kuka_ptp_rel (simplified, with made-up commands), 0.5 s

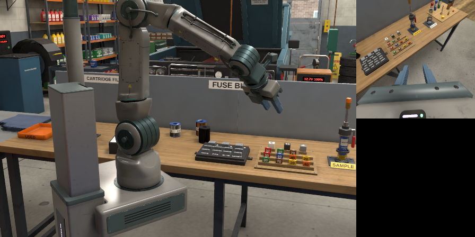R joints 66 -5 18 124 54 47 93, 432 -224 328, 68 9 -73, 9 -100 -3, 38. Torso joints 544. Base. Camera -470 -1030 615, 53 80 -27, 83 -56 0

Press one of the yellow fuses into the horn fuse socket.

PTP_REL {A1 -12.89, A2 20.33, A3 5.39, A4 -16.15, A5 -17.72, A6 -5.40, A7 9.78}
